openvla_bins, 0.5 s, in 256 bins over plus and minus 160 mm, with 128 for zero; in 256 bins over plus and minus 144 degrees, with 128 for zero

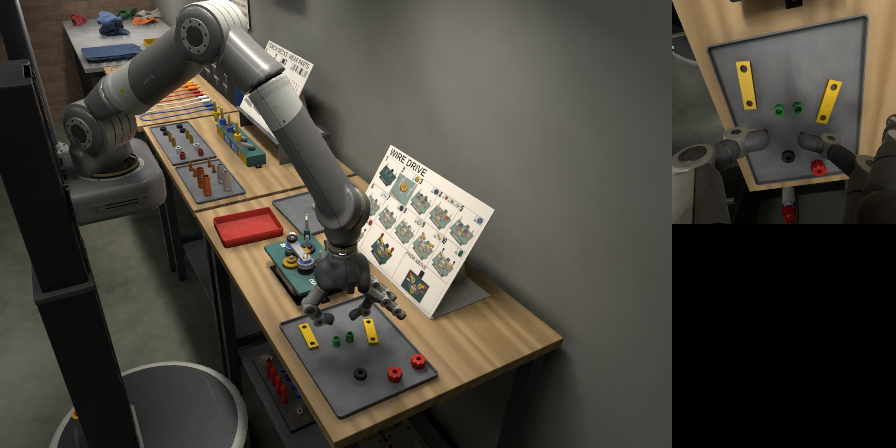R 12 206 1156, 0 85 52, 97 -14 22, 33, tips 0 -29 158, 30 125 157, 0 27 160, -30 124 157. Base. Camera 863, 1 -85 -52

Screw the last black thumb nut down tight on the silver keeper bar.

154 174 88 128 94 107 54 128 128 128 128 128 128 128 128 128 128 128 128 128 128 128
